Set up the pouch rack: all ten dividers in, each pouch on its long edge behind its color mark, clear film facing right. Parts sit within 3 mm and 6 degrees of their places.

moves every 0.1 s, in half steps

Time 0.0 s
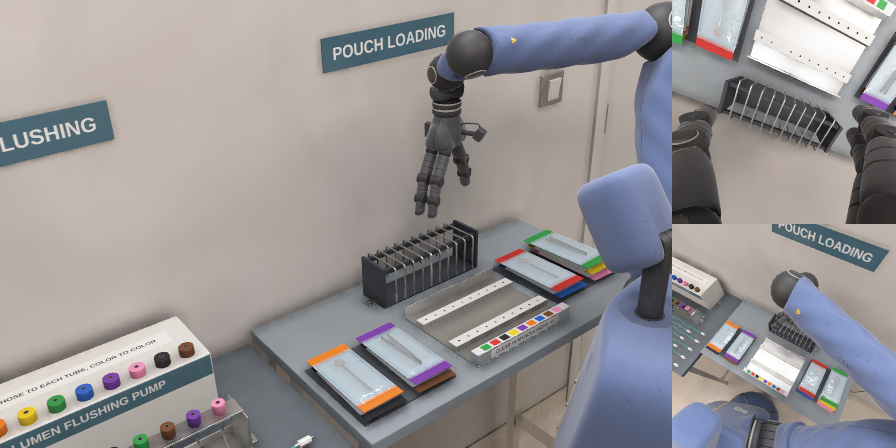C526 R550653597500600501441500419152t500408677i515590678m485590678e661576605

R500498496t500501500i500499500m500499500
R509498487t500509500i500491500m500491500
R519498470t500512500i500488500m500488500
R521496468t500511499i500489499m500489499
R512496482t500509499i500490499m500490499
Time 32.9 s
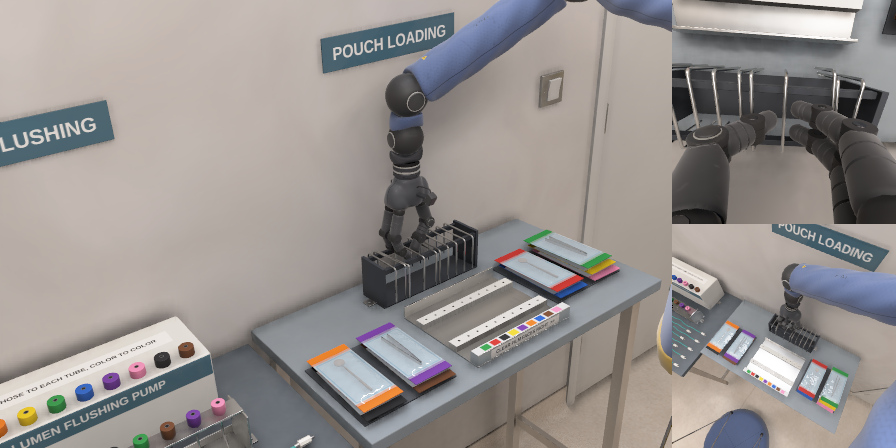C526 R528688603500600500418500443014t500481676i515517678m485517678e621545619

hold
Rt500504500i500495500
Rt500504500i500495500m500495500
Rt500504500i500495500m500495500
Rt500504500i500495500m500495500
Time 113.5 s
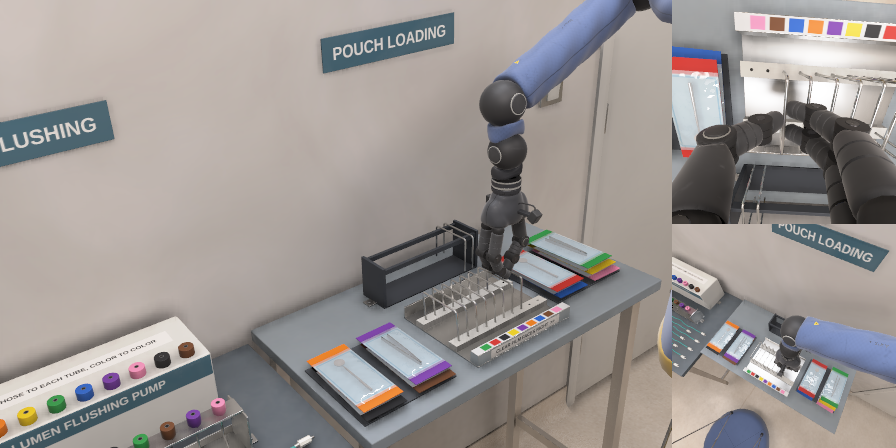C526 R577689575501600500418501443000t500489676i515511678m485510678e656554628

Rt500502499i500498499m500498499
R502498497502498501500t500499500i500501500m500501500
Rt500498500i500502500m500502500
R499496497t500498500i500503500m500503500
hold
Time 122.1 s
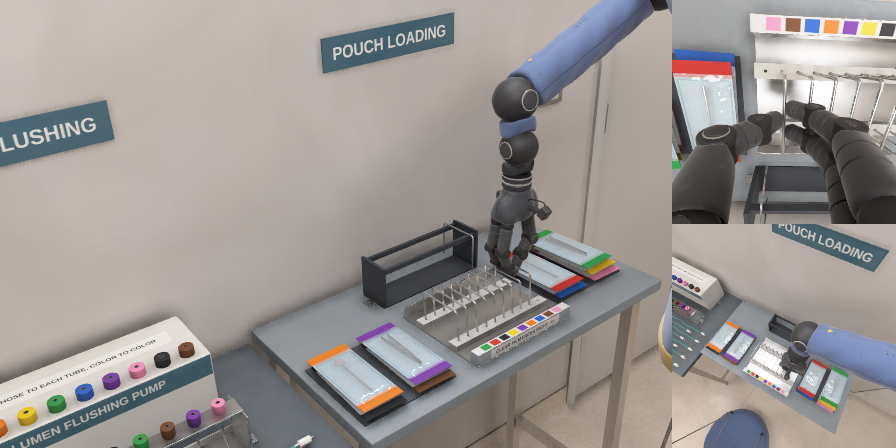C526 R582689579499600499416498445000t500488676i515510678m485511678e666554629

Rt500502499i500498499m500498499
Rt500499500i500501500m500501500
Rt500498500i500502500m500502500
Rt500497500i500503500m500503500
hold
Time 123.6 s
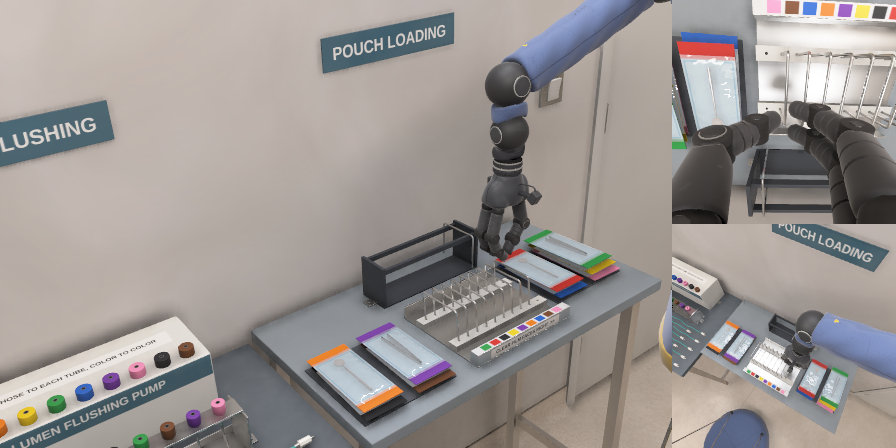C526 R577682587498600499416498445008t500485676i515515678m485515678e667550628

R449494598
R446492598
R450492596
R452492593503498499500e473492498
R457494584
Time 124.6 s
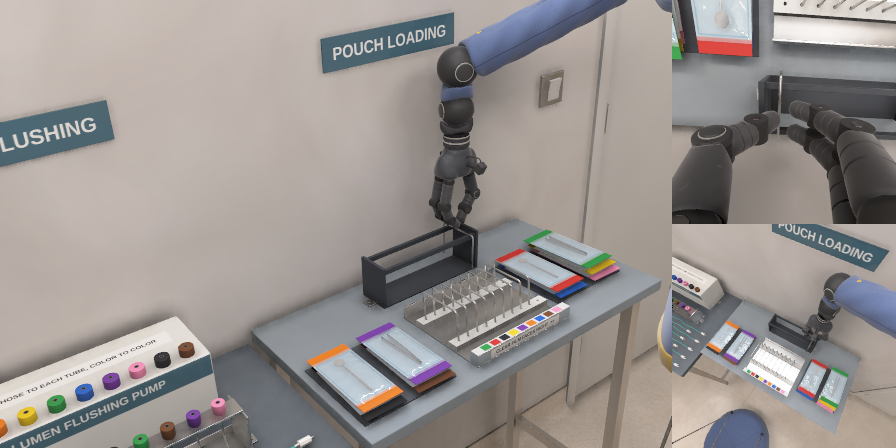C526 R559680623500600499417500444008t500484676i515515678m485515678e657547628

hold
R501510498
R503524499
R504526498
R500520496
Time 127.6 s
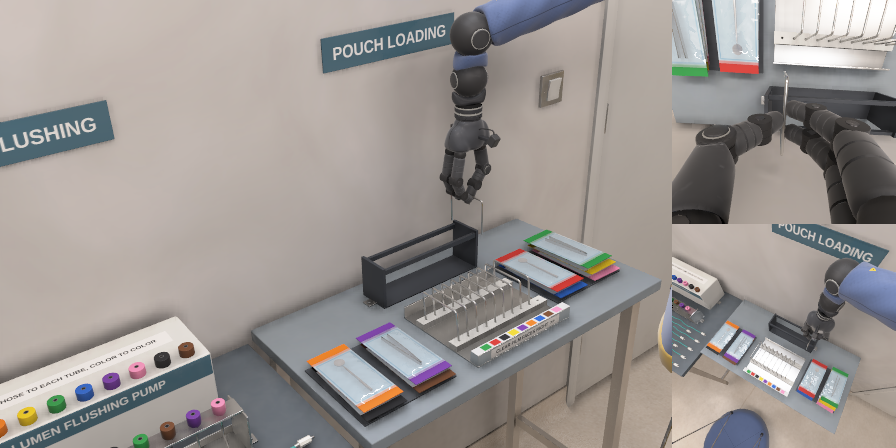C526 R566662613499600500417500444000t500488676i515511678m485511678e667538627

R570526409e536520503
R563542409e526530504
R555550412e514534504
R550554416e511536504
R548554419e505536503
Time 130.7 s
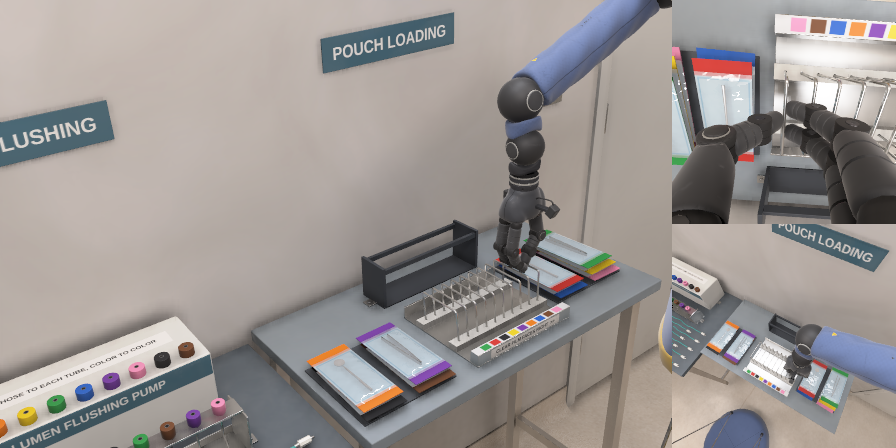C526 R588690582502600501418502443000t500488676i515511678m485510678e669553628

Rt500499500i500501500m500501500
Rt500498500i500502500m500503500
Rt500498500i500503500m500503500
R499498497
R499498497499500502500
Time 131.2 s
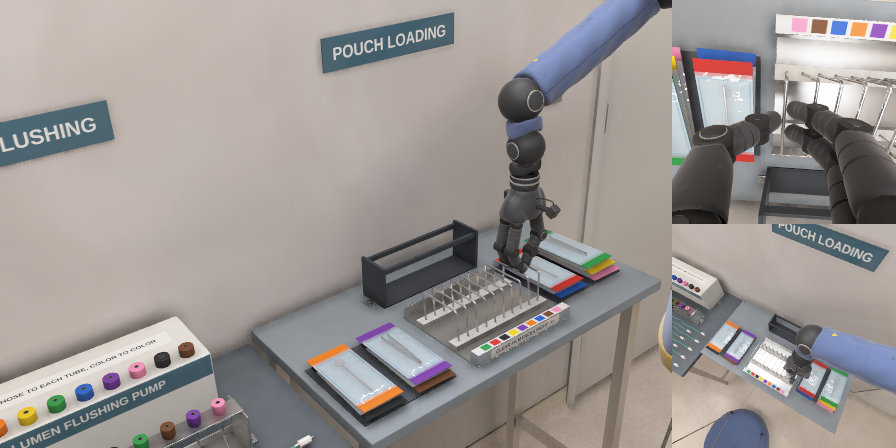C526 R588690582501600501418502443004t500485676i515512678m485512677e669553628

R500496496490500513500
R499494495480500525500m500503501
R500494496476500532500i500502501
R500492496479500532500
R499486497487500522500
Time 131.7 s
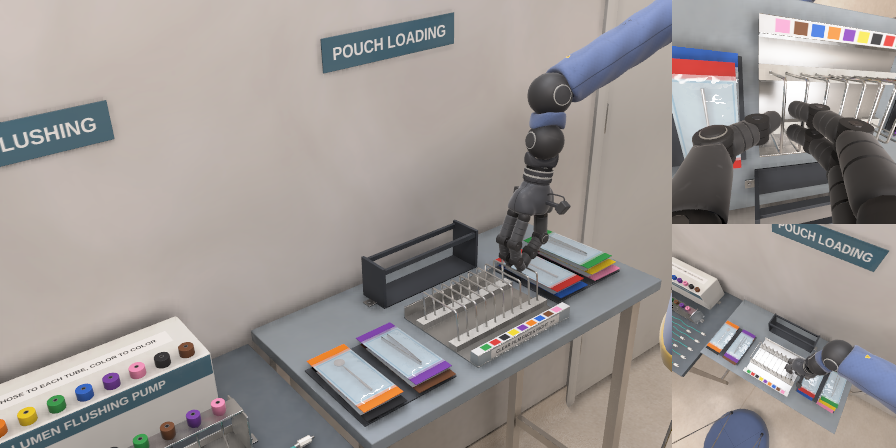C526 R588688582480597486420476445006t500485676i515514678m485514678e695559626

R498482496t500496500i500504500m500504500
R495472497501496503500t500487500i500512500m500512500e518486497
R498462496504488500500t500479500i500520500m500520500
R503454499506478501500t500474500i500525500m500525500
R509454505509470501500t500473500i500528500m500527500
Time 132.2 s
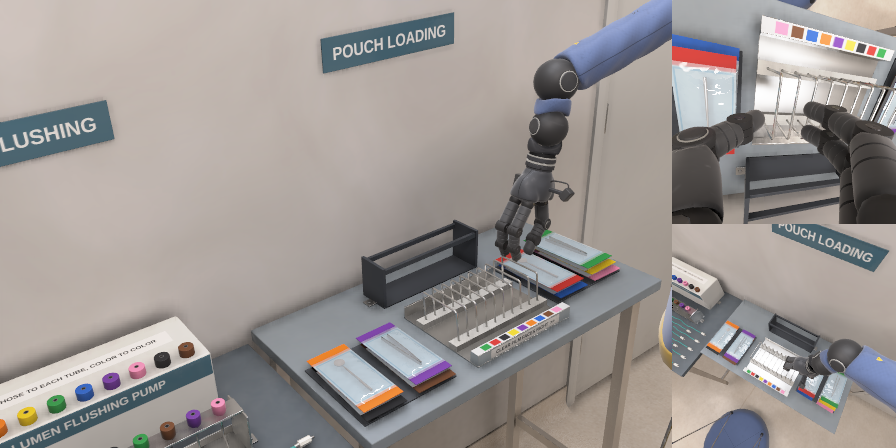C526 R587680582479597486428475436052t500462677i515536679m485536678e700556625

R520462517512460500500t500475500i500526500m500526500
R526478527513452498500
R532492533515444498500e516490496
R532496535517438499500e515490495
R535496535515436498500
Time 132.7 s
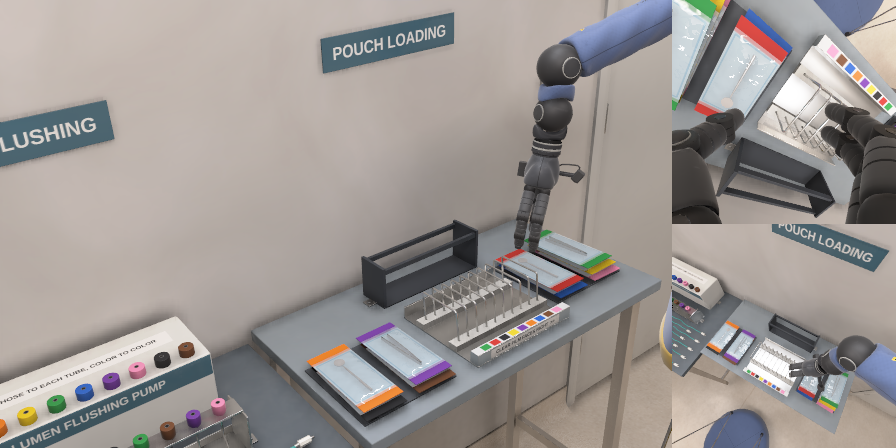C526 R595676591486598490467486407094t500441677i515557679m485558678e705553624

R535496535515434495500e518510497
R535498535515434495500e518514497
R535498535515434495500
R535496535513434494500
R533496534511434493500
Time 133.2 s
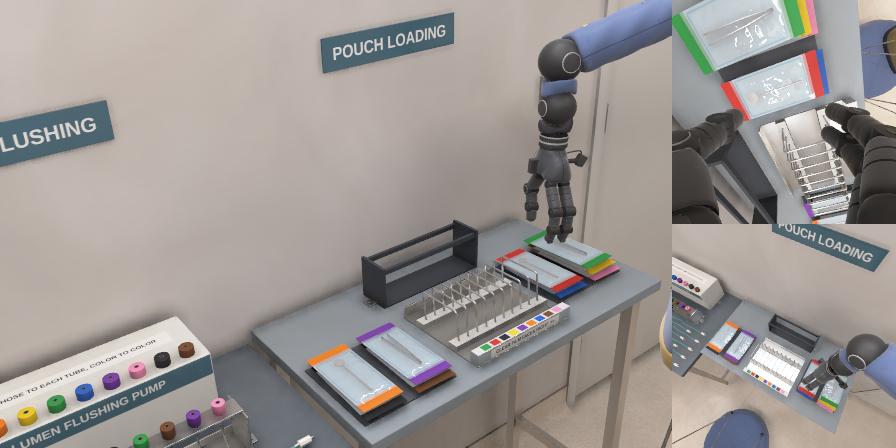C526 R605676601494600496526498403094t500441677i515558679m485558678e709554623

R533498534510436492500
R535498535510434492500e511492497
R535498535506434494500
R533498534503434499500
R535500535500434500500
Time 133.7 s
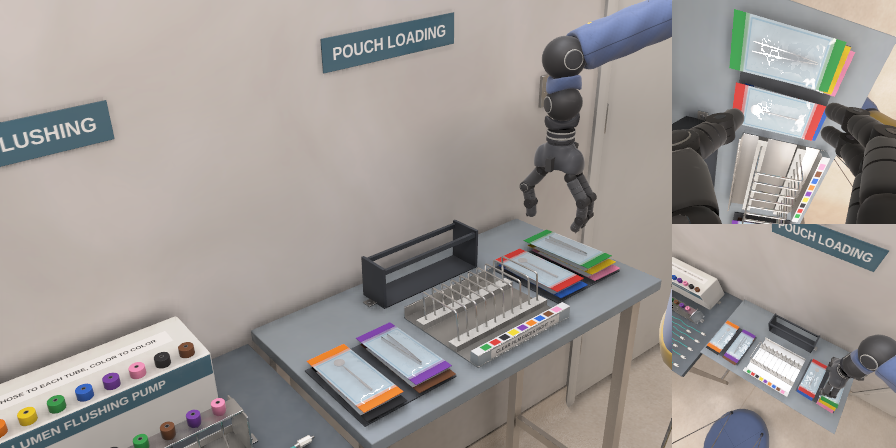C526 R614677610500600500576500435094t500441677i515558679m485558678e714554621

R537500536500434500500
R535506535500434500500
R533512534502434501500
R531520530502434501500e530506488
R527528525502434501500
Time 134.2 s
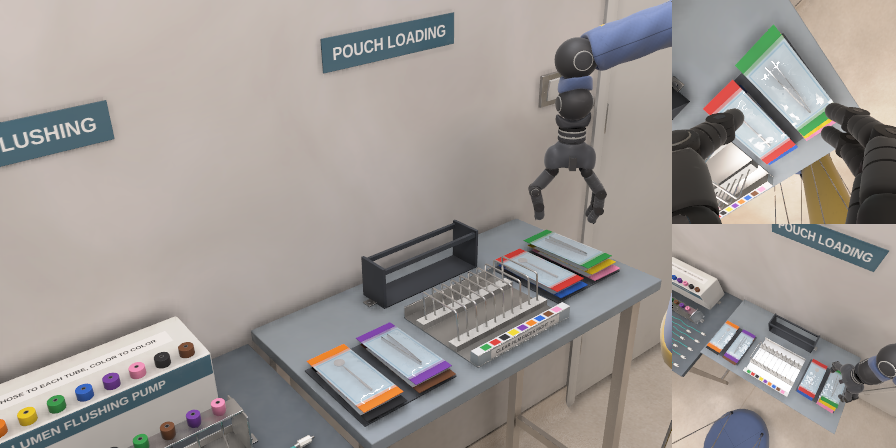C526 R623681620500600500599500490094t500441677i515558679m485558678e724556617

R519532518502434501500
R514536511500434500500
R509534505500440500500
R503528502502446501500e499518502
R502524497502456501500
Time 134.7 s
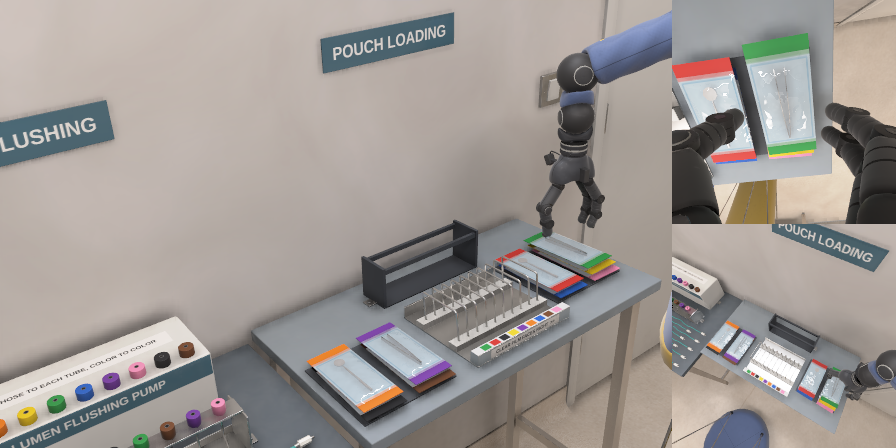C526 R626690623500600500590500543094t500441677i515558679m485558678e724559617

R500520496500464500500
R499512497500474500500
R499506497502482501500
R501502498
R502500497500498500500
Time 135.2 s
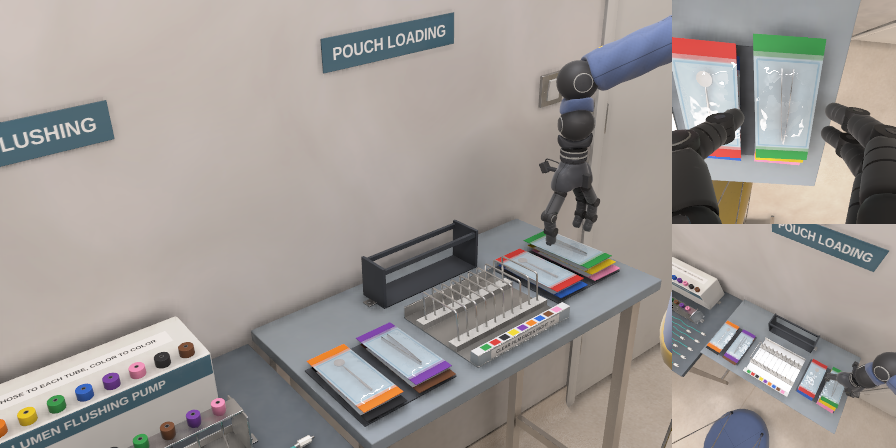C526 R626693623500600500581500558094t500441677i515558679m485558678e724560618

hold
hold
R501512498
R501528498503500499500
R502536497
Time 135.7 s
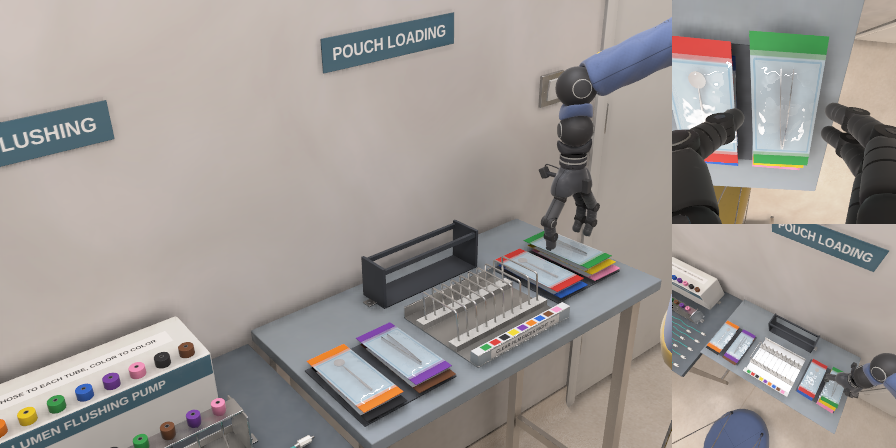C526 R626698623501600501581499559094t500441677i515558679m485558678e722561618

R502532497
R501526498e493516500
R501522498e497516501
R502512497e498512499
Re504510498
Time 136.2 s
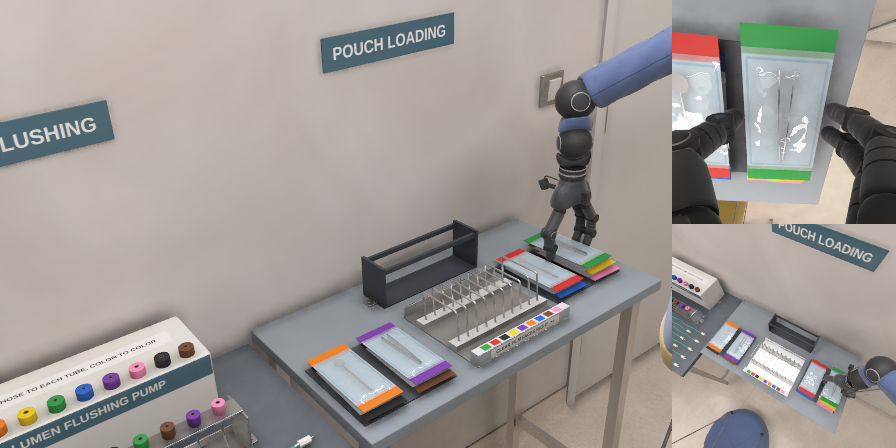C526 R626704623501600501581499558094t500441677i515558679m485558678e720564619

R499496497
Rt500505500i500497500m500496500
Ri500496500
Rt500505500m500495500
Rt500499500i500496500m500495500
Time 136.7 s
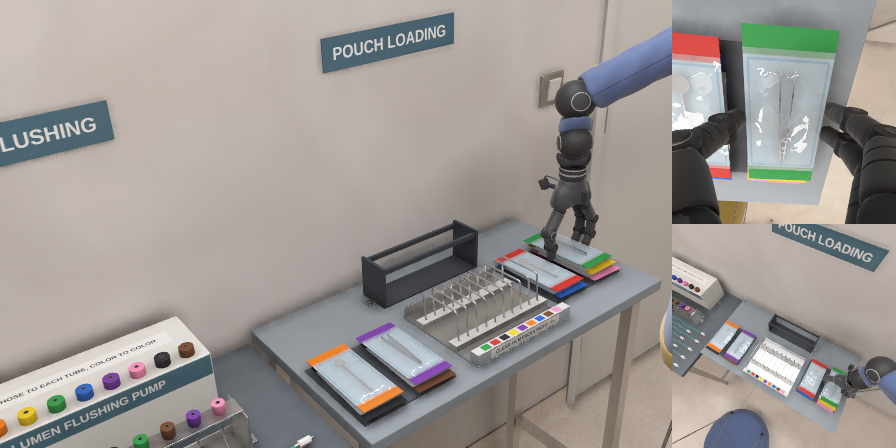C526 R626704623501600501581499558088t500445677i515555679m485555678e720565619

Rt500501500i500499500m500499500
Rt500504500i500499500m500499500
hold
Rt500505500i500499500m500498500
Ri500497500
Rm500497500
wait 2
R499486497
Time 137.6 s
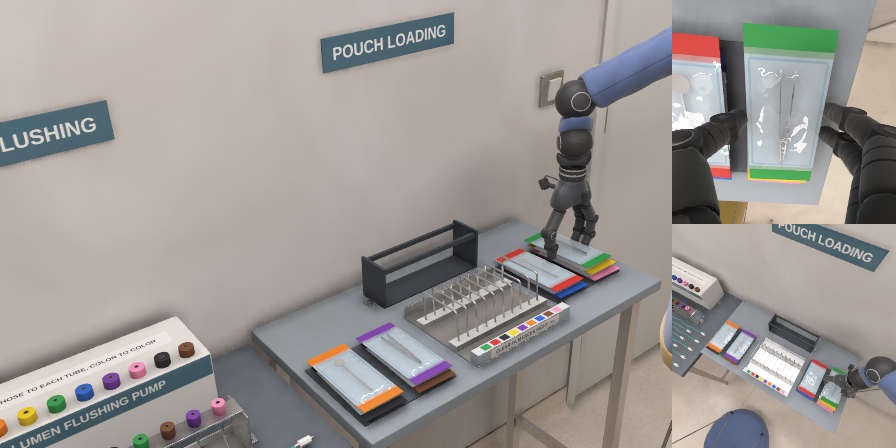C526 R626704623501600501581499558085t500446677i515554679m485554678e721565619

R499474497
R499456497
R502440497
R500418496
R493404496
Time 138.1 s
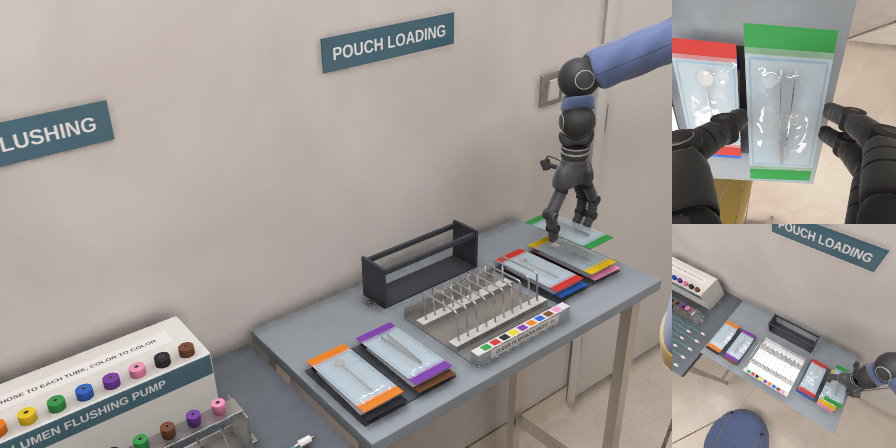C526 R626689623500600501581499558084t500447677i515554679m485553678e725562617

R470410496499500497500t500503500i500497500m500497500e483474506
R439430497500500496500e440470523
R409460497503500495500
R395486496504502493500
R392494494503502495500
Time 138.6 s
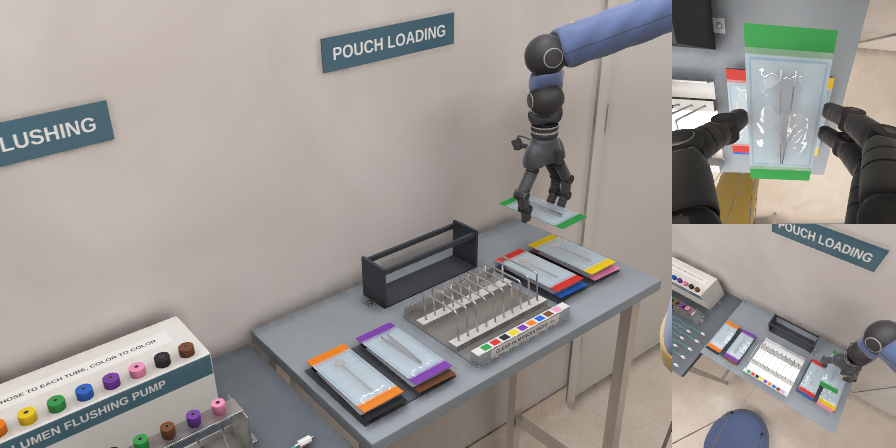C526 R606677623504600503582496558083t500447677i515553679m485553678e708556623

R393496492503500495500
R395496493505500496500e374486521
R392496494505500496500e371488514
R390496493504502498500e375492507
R393500492504502498500e374482500
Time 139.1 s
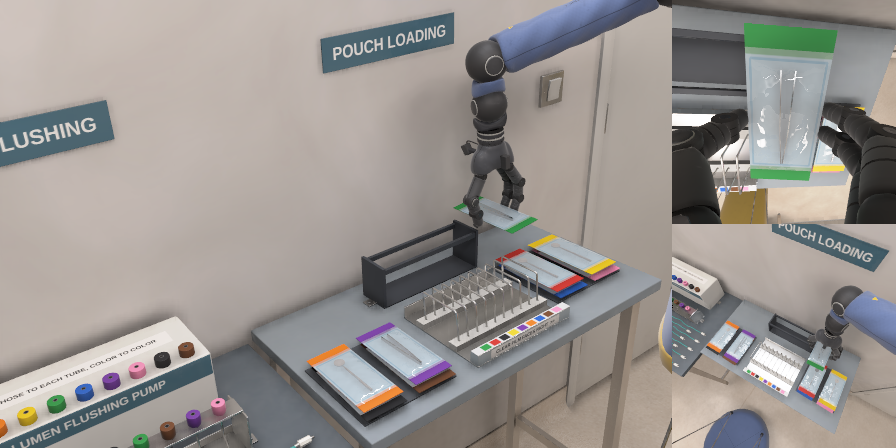C526 R578677622508600505582491556083t500447677i515553679m485553678e675553628

R401500495504500498500e382474495
R415508494504500498500e396486492
R446516496e434504493
R476524497
R497516498
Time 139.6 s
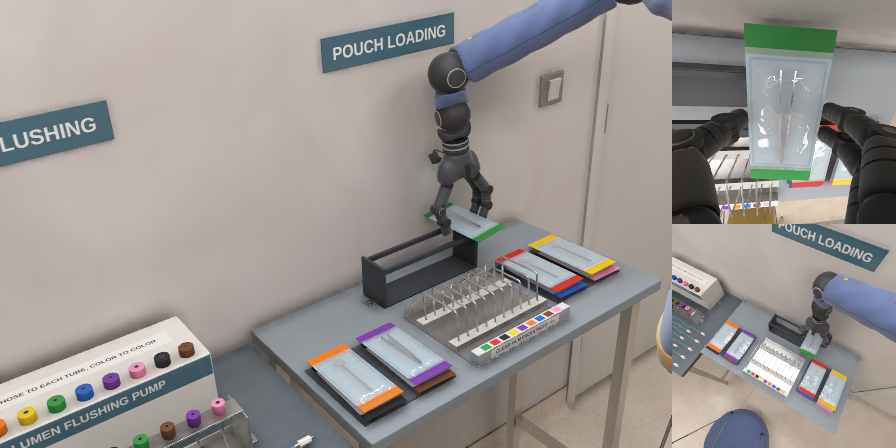C526 R562682622510599507582488556083t500447677i515553679m485552678e652550627

hold
hold
hold
R499506497
R499518497
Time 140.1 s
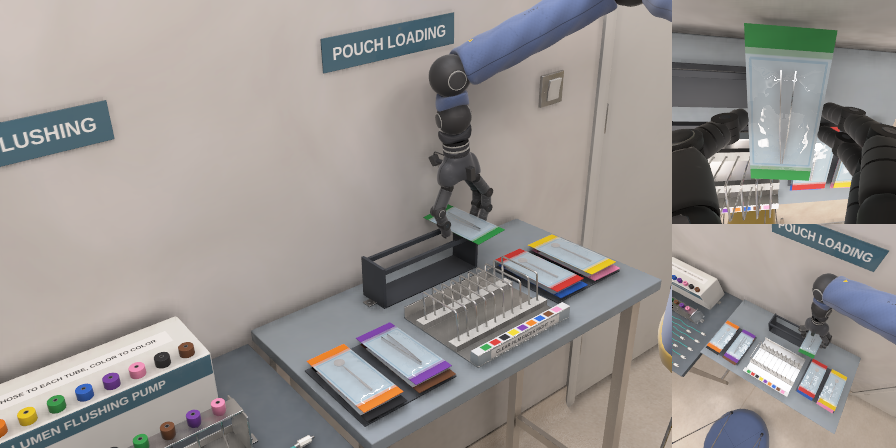C526 R562683622509599507582488556083t500447677i515553679m485552678e652551627

R501522498
R500518500
R499508497500500500500t500501500i500499500m500499500
Rt500499500i500501500m500501500
Rt500497500i500503500m500502500
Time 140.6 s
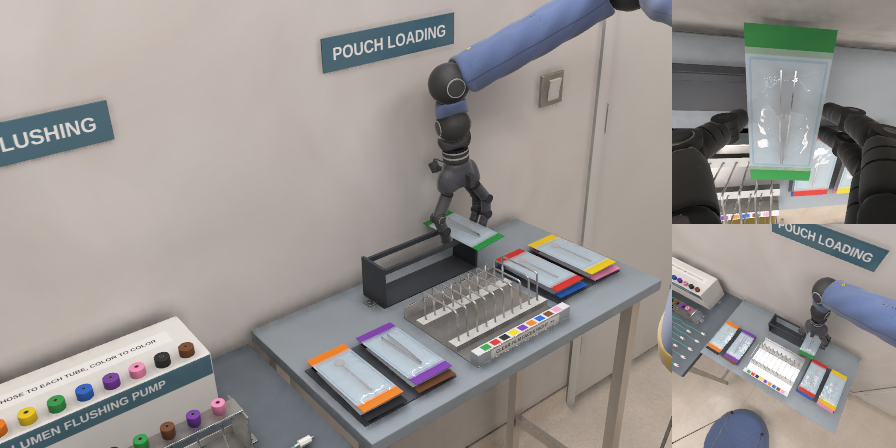C526 R562687622510599507582488556084t500447677i515553679m485553678e651553627

Rt500496500i500504500m500504500
Rt500495500i500505500m500505500
Rt500494500i500504500m500505500
hold
hold
hold
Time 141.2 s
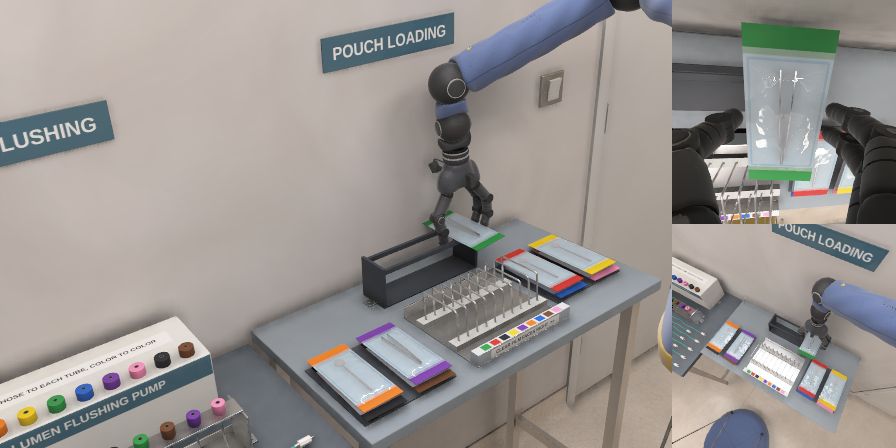C526 R562687622510599507582488556096t500440677i515558679m485559678e651553627

Rt500501500
R501496498497500505500
R503494499493500512500t500503500i500497500m500497500
R508490502486500520500t500503500i500499500m500499500
R511486504483500525500i500498500m500498500
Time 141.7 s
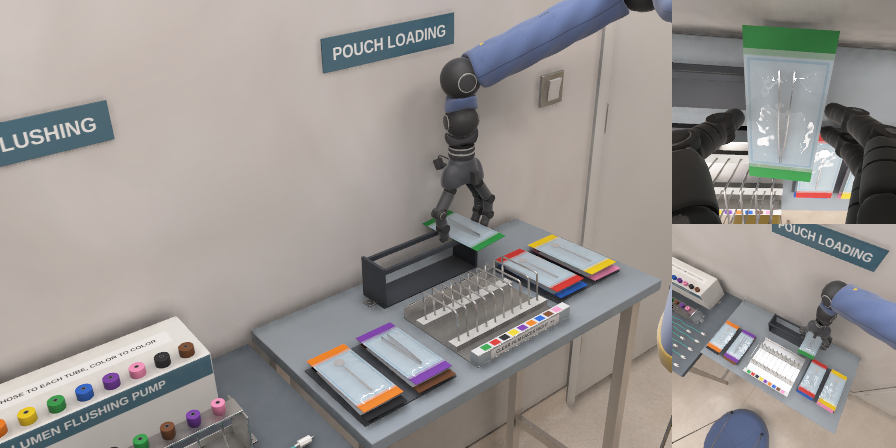C526 R563686623500600500582500557092t500442677i515557679m485557678e659554628

R513484505481500528500t500503500i500496500m500496500
R511484504481500528500t500503500
R513488505479500527500i500496500m500496500
R513490505479500527500t500504500i500496500m500495500
R515492506481502528500t500504500i500496500m500495500
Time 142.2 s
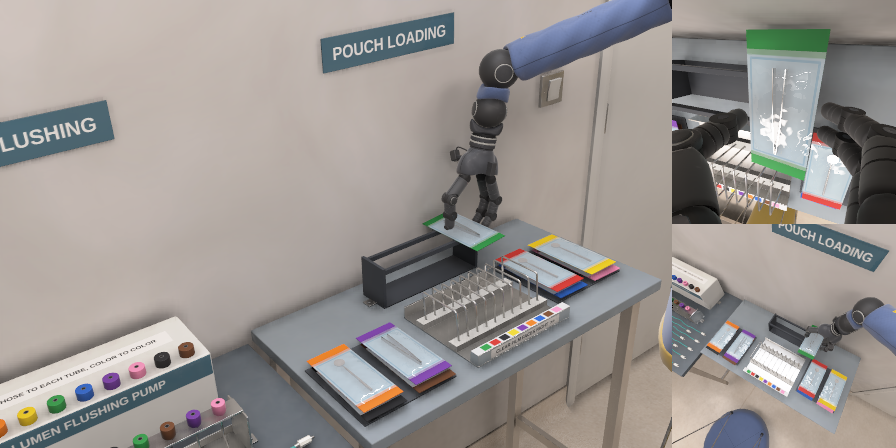C526 R566683624476596483579529554083t500446677i515552679m485552678e685559628

R515492506481502528500t500508500i500496500m500495500
R515494506481500528500t500505500i500495500m500495500e575520487
R515496506481500528500t500505500i500495500m500495500
R514498508480500530500t500505500i500495500m500495500
R517500507480500530500t500505500i500495500m500495500
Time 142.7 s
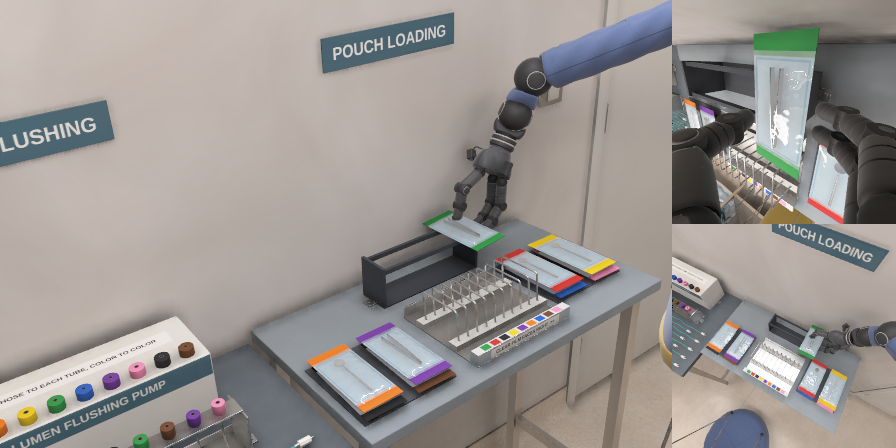C526 R569683626454583468568556547068t500455677i515545679m485545678e704564624

R515500506482500527500t500505500i500495500m500495500
R513498505484500523500t500505500i500494500m500495500
R511500504487500518500t500505500i500494500m500494500
R508500502492502514500t500505500i500494500m500494500
R504500500t500501500i500499500m500499500
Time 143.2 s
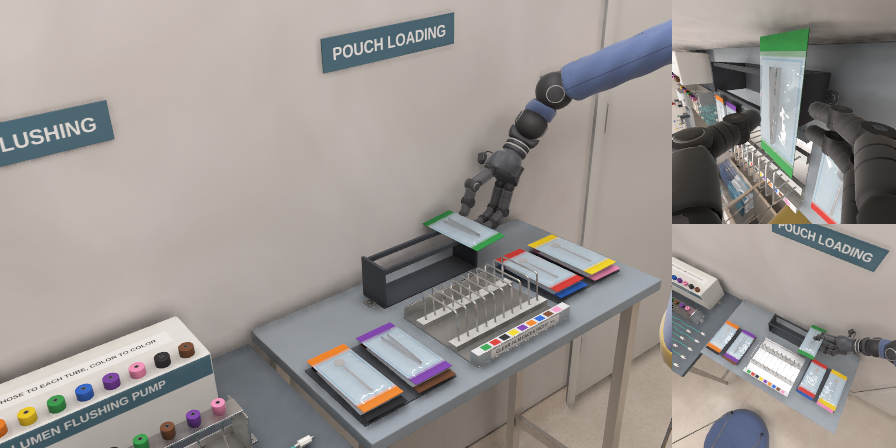C526 R571683628441570460558571540053t500462677i515538679m485537679e714569621

Rt500504499i500496499m500497499
Rt500501499i500498499m500499499
Rt500504499i500496499m500496499
R501498498499500502500t500503500i500497500m500497500
R506502501491500511500t500504500i500495500m500496500
R511506504485500521500t500504500m500496500
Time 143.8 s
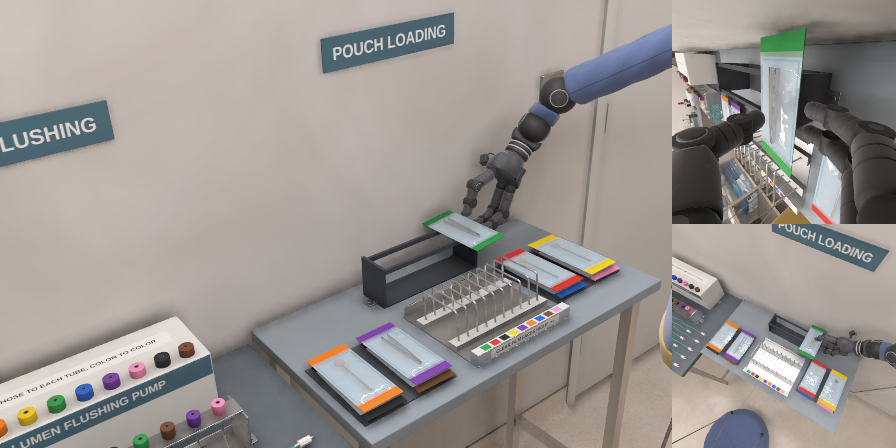C526 R572684628437565457554576537043t500467676i515532678m485533678e715570621

R513508505481500528500t500504500i500495500m500496500
R509510505479502532500t500507500i500492500m500492500
R506512501479502532500t500500501i500499500m500500501
R505512499480500530500t500503500i500497500m500497500
R501508498480500530500t500504500i500496500m500495500
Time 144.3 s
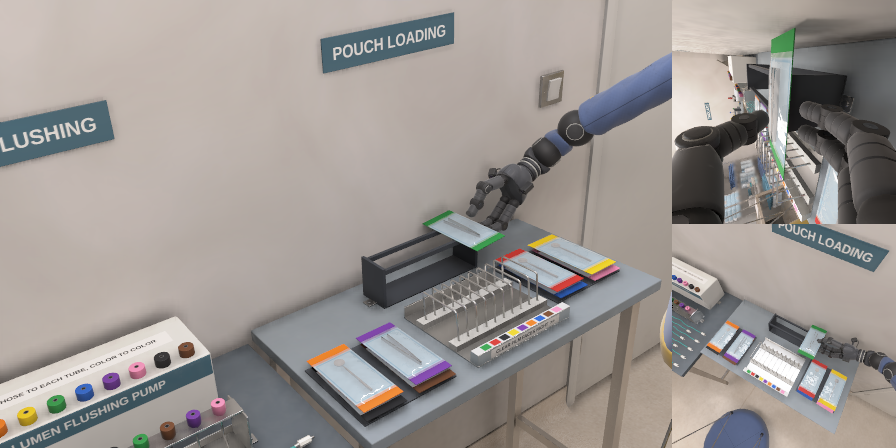C526 R573686630424538448532592522034t500471676i515527678m485528678e717579619

R499506497481502528500t500509500i500491500m500488500
R499506495482502526500t500511500i500490500m500488500
R499504495484502523500t500503499i500498499m500499499
R499502495490500517500t500502500i500498500m500497500
R500498496493500512500t500501500m500499500
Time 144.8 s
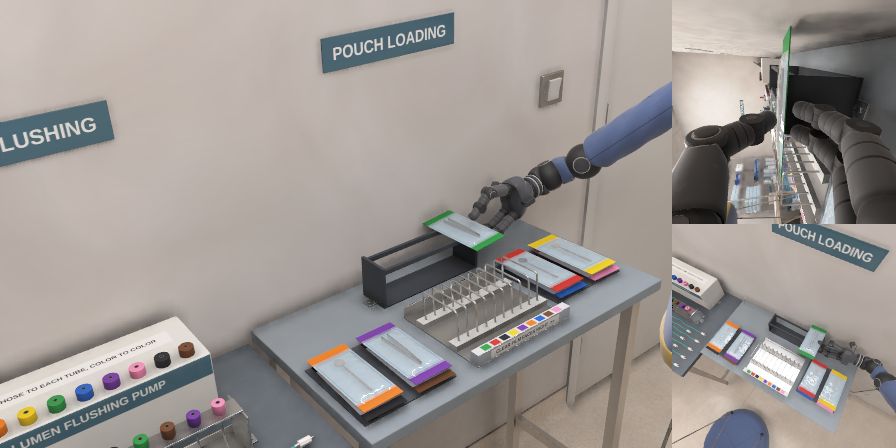C526 R573688629419516444513599509016t500480676i515519678m485519678e715592617

Rt500505499i500496499m500495499
Rt500504500i500496500m500495500
Rt500504500i500496500
Rt500503501i500497501m500497501
Rt500503500i500496500m500496500
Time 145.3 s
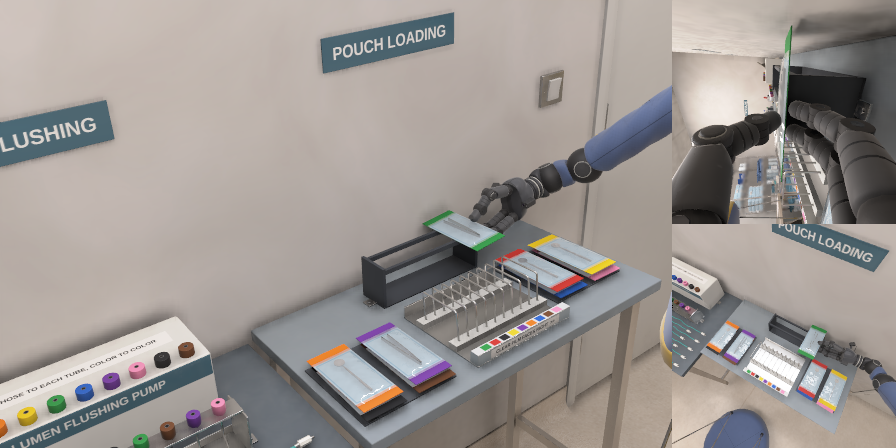C526 R573687629418514444512599508005t500486676i515514678m485513678e715594617

Rt500504500i500496500m500495500
Rt500504500i500495500m500495500
Rt500499500i500496500m500500499
Ri500499500m500500499
Rt500503499i500499499m500496499
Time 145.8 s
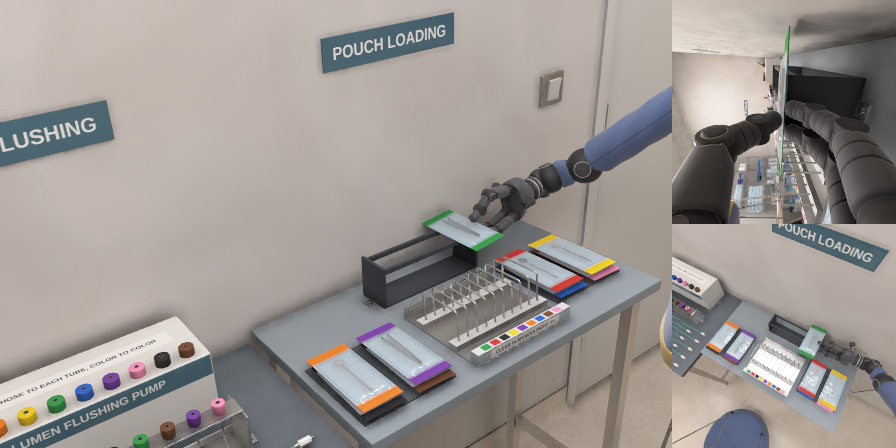C526 R573687629418514444512599508002t500486676i515510678m485511678e715594617

Rt500508497i500497498m500494498
Rt500507498i500496498
hold
R499494497m500495498
R499480495503500495500
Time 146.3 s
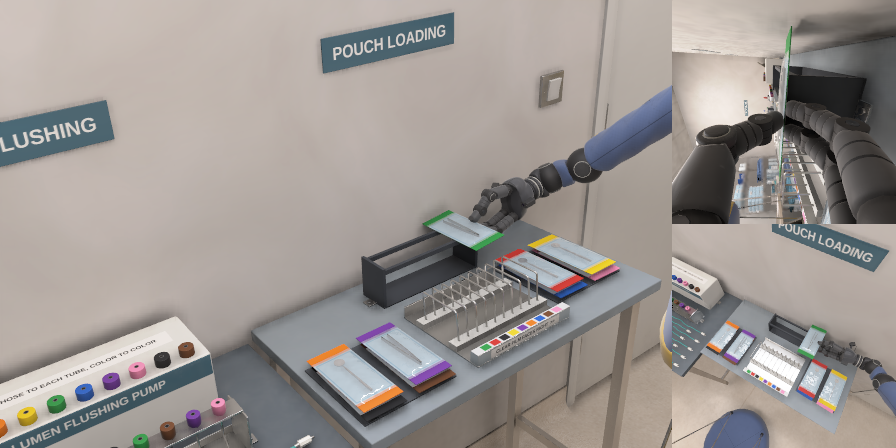C526 R573687629418514444512599508000t500489676i515510678m485509678e715594617

R501462491506500490500
R501448487506502482500
R498446480501504475500
R495444474491508464500
R492442467482510459500
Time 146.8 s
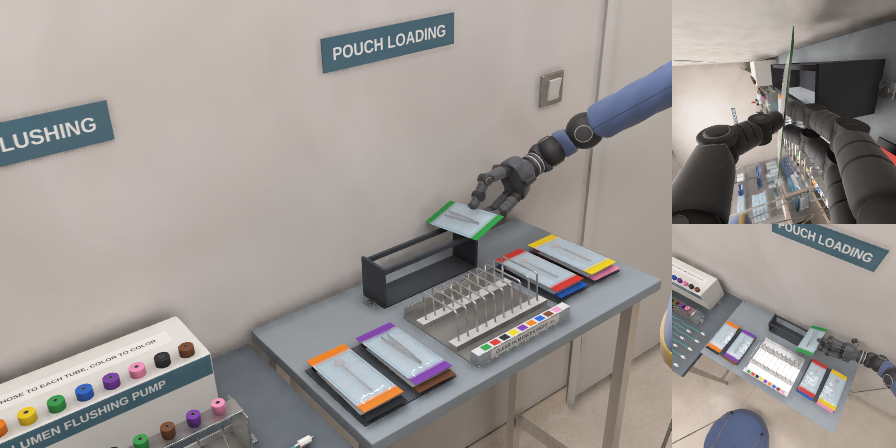C526 R572675625421531447534594505000t500489676i515510678m485509678e722580617

R487442460476514453500
R484442453475520448500
R480442444473524444500e510466499
R477444437473528444500e497470505
R470448429471534443500e486474508
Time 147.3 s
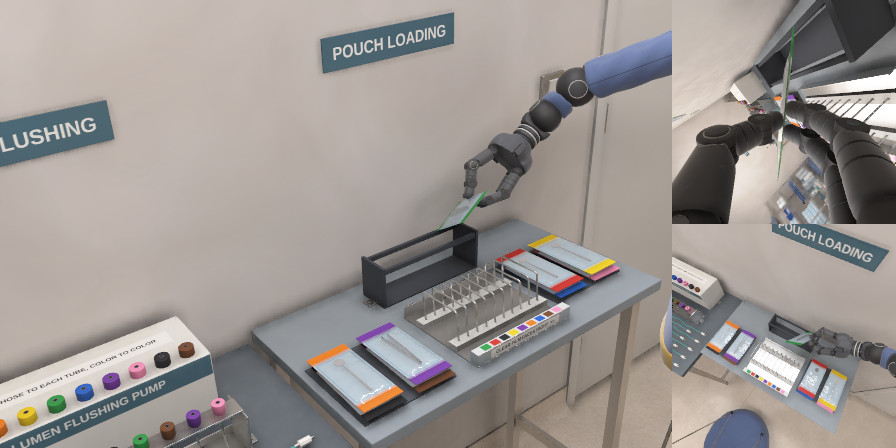C526 R567662612430554453569566472000t500489676i515510678m485509678e727571616

R467452422470538440500e472482511
R466460417472544441500e463488515
R466464417473546444500e447488522
R466470417476548446500
R465472419478550447500
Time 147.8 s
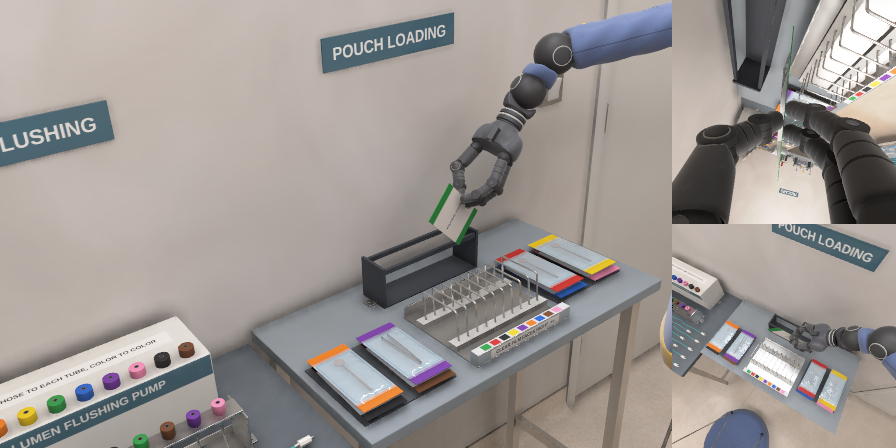C526 R558653591444575463569517430000t500489676i515510678m485509678e716567621

R465482419480552451500
R464484420482556452500
R467488422484558453500
R467492427486558457500e378480521
R469496431489558459500
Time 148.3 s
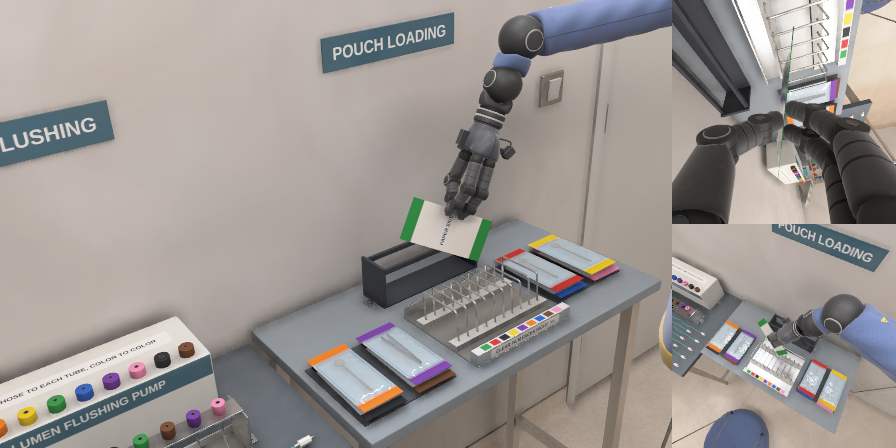C526 R550651573462589474525483405000t500489676i515510678m485509678e688564627

R470500433493560461500
R471504439495562462500e366480502
R474508443498564464500
R475512448500566465500
R479516453502564469500e372458480
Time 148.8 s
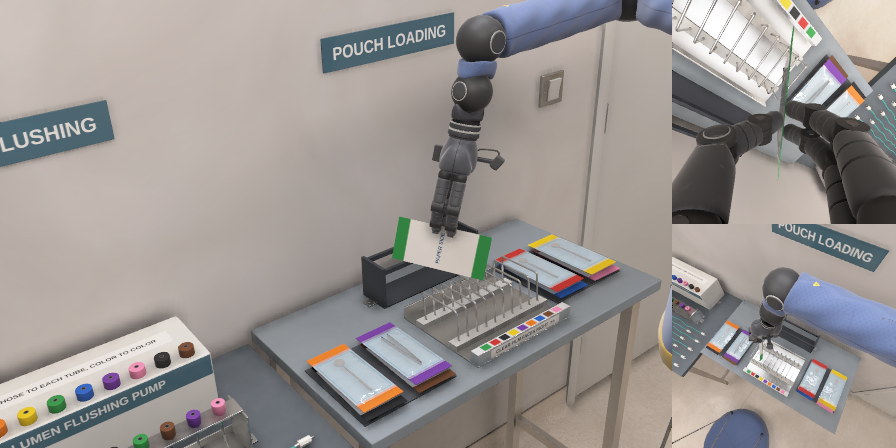C526 R543654558481597487463481409000t500489676i515510678m485509678e652559628

R483518462506562471500e376418470
R487516471508558475500e389408467
R489516479508554479500e405432464
R493516484507548483500e419446464
R494518490506542485500e430460465
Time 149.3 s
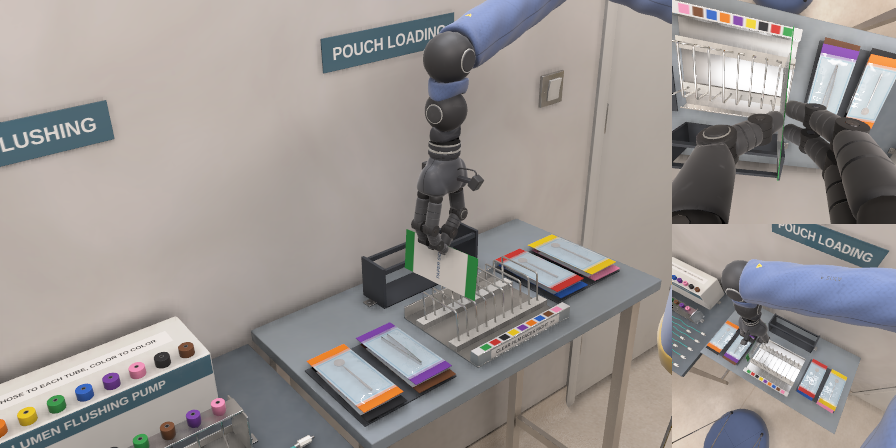C526 R540660553497600498422496437000t500489676i515510678m485509678e624540619

R497510493506526490500e455476478
hold
hold
hold
R501510487504498493500
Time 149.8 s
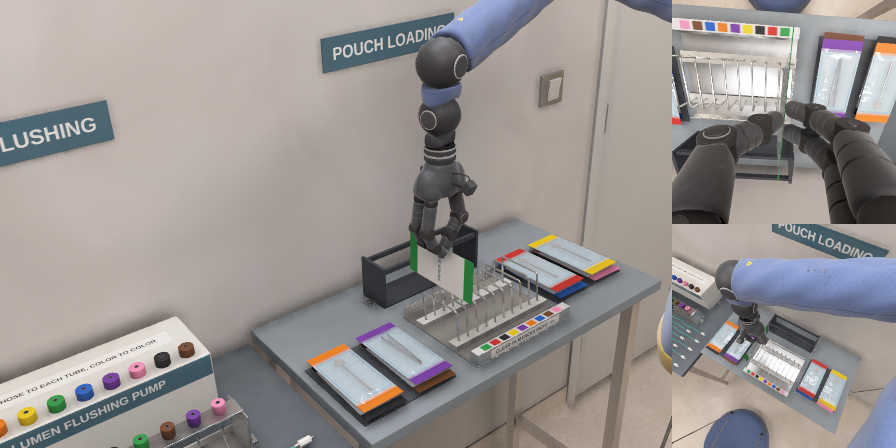C526 R540661553500600500418500443000t500489676i515510678m485509678e617536616

R500526477510496487500e432486466
R498542476509494489500e429482463
R498550485506496494500e453502477
R506554494
R509548501
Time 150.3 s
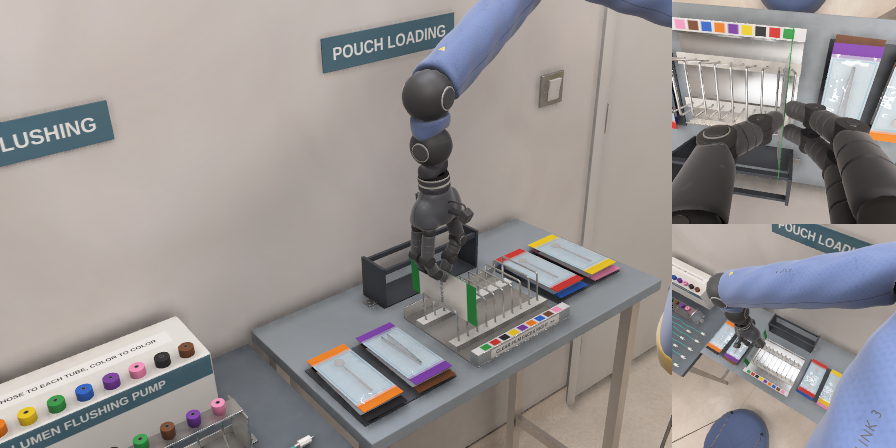C526 R540674550507600506420509441000t500489676i515510678m485509678e603536610

R510540503500500500500
R504532500i500498499m500495498
R500516496
hold
hold
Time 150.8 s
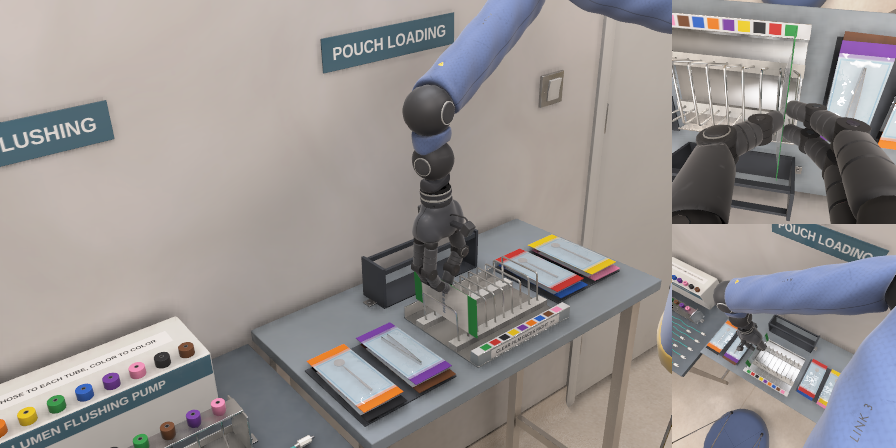C526 R541679550507600505420509441000t500489676i515511678m485509678e603542611

R501498498
hold
hold
hold
hold
R502506497
